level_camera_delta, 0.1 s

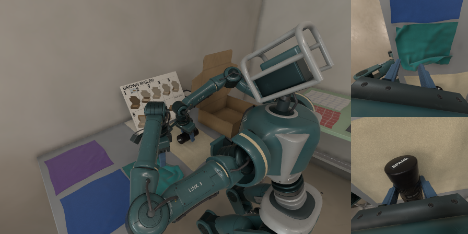R 61 591 770, 23 95 20, -66 0 75, 51. L -67 484 497, 1 100 0, -36 0 93, 46. Base. Camera 624, -1 52 86, 100 2 0

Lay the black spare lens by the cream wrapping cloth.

R500501500500500500495 L500500500500500500500 B500500500
